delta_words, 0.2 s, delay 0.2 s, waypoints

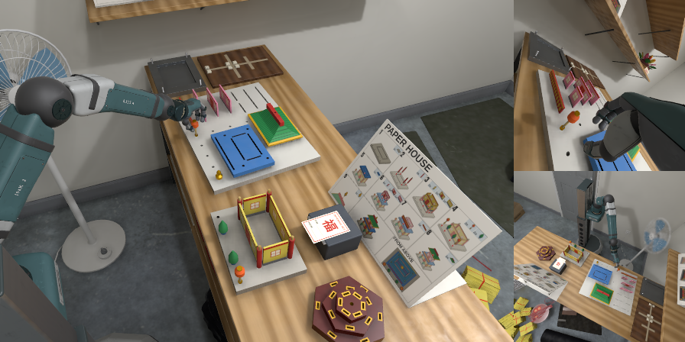R -199 801 1004, 12 97 21, 46 -24 86, 33, tips 15 23 124, 24 71 125, 6 71 126. Base. Camera 928, 1 72 70, 100 -1 0

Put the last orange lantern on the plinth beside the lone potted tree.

R left 18 down 14 away 58 tipaway 1 ccw 3 open 1t500500500i500501500m500500500 B500500499
